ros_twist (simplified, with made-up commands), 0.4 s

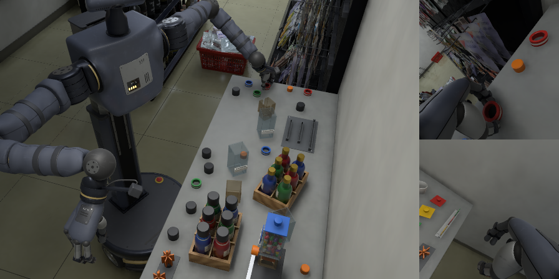R 510 -475 1091, 0 0 -100, 35 -94 0, 38, tips 15 20 125, 23 74 125, 6 74 125, -10 40 66, -22 39 60. L 228 699 816, 0 0 -100, 5 -100 0, 32, tips 15 -23 124, 24 -70 126, 6 -71 125, -10 -40 63, -21 -40 57. Base. Camera 1015 -645 1927, -47 54 -70, 75 67 2

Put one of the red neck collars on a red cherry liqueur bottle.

right_twist: {linear: {x: 0.000, y: 0.000, z: 0.000}, angular: {x: 0.00, y: 0.00, z: 0.00}}
right_gripper: {position: 0.038}
right_thumb: {thumb_x: 0.000, thumb_y: 0.000, thumb_z: 0.000}
right_index: {index_x: 0.000, index_y: 0.000, index_z: 0.000}
right_middle: {middle_x: 0.000, middle_y: 0.000, middle_z: 0.000}
right_ring: {ring_x: 0.000, ring_y: 0.000, ring_z: 0.000}
right_little: {little_x: 0.000, little_y: 0.000, little_z: 0.000}
left_twist: {linear: {x: 0.001, y: -0.002, z: 0.102}, angular: {x: 0.00, y: 0.00, z: 0.00}}
left_gripper: {position: 0.018}
left_thumb: {thumb_x: 0.000, thumb_y: 0.000, thumb_z: 0.000}
left_index: {index_x: 0.000, index_y: 0.004, index_z: 0.000}
left_middle: {middle_x: 0.000, middle_y: 0.003, middle_z: -0.001}
left_ring: {ring_x: 0.000, ring_y: 0.000, ring_z: -0.012}
left_little: {little_x: 0.002, little_y: -0.003, little_z: -0.006}
cmd_vel: {linear: {x: 0.000, y: 0.000}, angular: {z: 0.000}}
